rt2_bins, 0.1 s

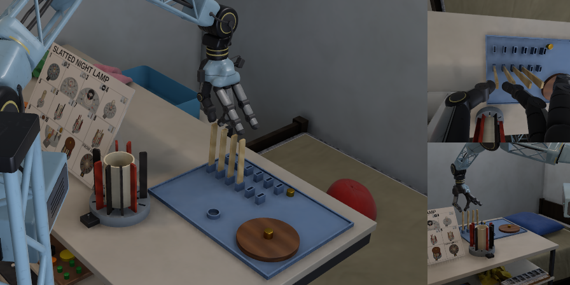R 823 -364 187, -6 -5 -100, -71 -70 8, 12, tips 0 -19 176, 30 119 162, 0 17 178, -30 125 157. Base. Camera -799 -397 1053, 86 2 -51, 5 -100 5

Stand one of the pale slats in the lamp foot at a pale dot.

0 128 128 123 127 129 127 231 128 128 128 128 128 128 128 128 128 128 128 128 128 128 128
